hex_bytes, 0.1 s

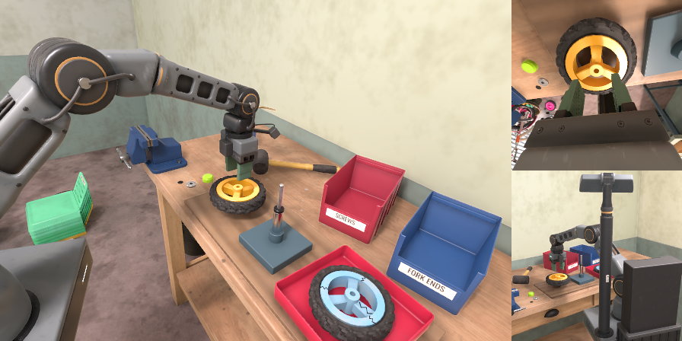R -28 383 662, 0 100 0, 58 0 -81, 45. Camera 519, 2 50 87, 100 -5 0

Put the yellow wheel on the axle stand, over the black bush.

8027F7850800800800848
